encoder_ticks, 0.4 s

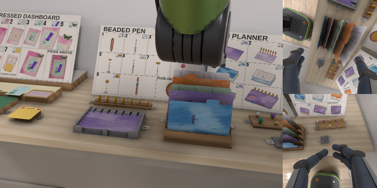R joints -8 -3 112 42 -77 78, 548 -85 226, 57 8 -82, 14 -99 0, 10, tips 0 -13 143, 12 14 145, -12 14 145. L joints -1 19 94 -10 -76 -157, 637 218 246, 0 -9 -100, 93 36 -3, 126, tips 0 75 145, 12 -74 147, -12 -74 147. Torso joints 772. Base. Camera -203 157 434, 89 28 -35, 31 -95 3
1960,2009,3320,2521,1167,2941,10,0,-13,143,12,14,145,-12,14,145,2036,2266,3118,1931,1183,261,126,0,75,145,12,-74,147,-12,-74,147,772,0,0,2048

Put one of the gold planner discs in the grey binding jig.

1960,2007,3321,2521,1168,2941,0,0,-6,141,12,7,143,-12,7,143,2036,2265,3122,1931,1180,261,126,0,75,145,12,-74,147,-12,-74,147,772,0,0,2048
